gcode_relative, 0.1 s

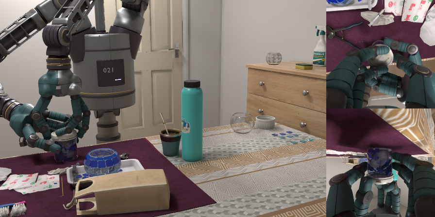R 698 -330 63, 64 65 -41, -71 71 1, 76, tips 0 -56 232, 37 48 234, 0 49 235, -37 80 235. L 702 -330 106, 1 -2 -100, -16 -99 2, 89, tips 0 57 233, 37 14 212, 0 -59 236, -37 15 211. Camera 1967 -456 473, -90 37 -23, 39 92 -2

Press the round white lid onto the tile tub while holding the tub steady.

T1 G91 G1 X0.0 Y0.0 Z0.0 A0.0 B0.0 C0.0 S61.6
T2 G91 G1 X0.0 Y0.0 Z0.0 A0.0 B0.0 C0.0 S84.7
